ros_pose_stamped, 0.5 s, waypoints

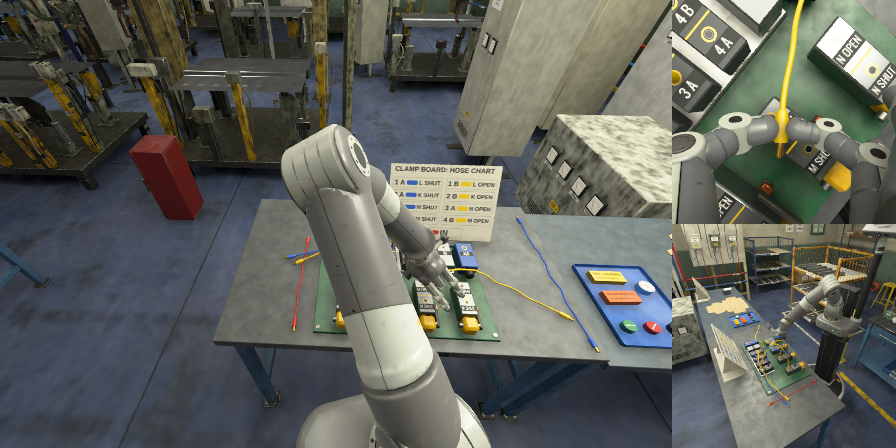R 482 -272 113, 11 -42 -90, -94 -35 4, 5, tips 0 -17 159, 30 99 174, 0 12 161, -30 99 174. Base. Head -13 45. Camera 19 139 904, 69 -16 -71, -22 -97 0
pose: {position: {x: 0.4819, y: -0.2717, z: 0.1131}, orientation: {x: 0.804, y: -0.552, z: 0.170, w: 0.145}}
gripper: {position: 0.0053}
thumb: {thumb_x: 0.0000, thumb_y: -0.0169, thumb_z: 0.1590}
index: {index_x: 0.0303, index_y: 0.0987, index_z: 0.1741}
middle: {middle_x: 0.0000, middle_y: 0.0117, middle_z: 0.1605}
ring: {ring_x: -0.0303, ring_y: 0.0988, ring_z: 0.1740}
base: {forward: 0.0000, left: 0.0000, turn_left: 0.000}
head: {pan: -0.225, tilt: 0.789}

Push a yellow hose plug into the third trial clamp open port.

pose: {position: {x: 0.4677, y: -0.2638, z: 0.1045}, orientation: {x: 0.780, y: -0.623, z: 0.027, w: 0.046}}
gripper: {position: 0.0000}
thumb: {thumb_x: 0.0000, thumb_y: 0.0030, thumb_z: 0.1450}
index: {index_x: 0.0303, index_y: 0.0953, index_z: 0.1762}
middle: {middle_x: 0.0000, middle_y: -0.0183, middle_z: 0.1385}
ring: {ring_x: -0.0303, ring_y: 0.0956, ring_z: 0.1763}
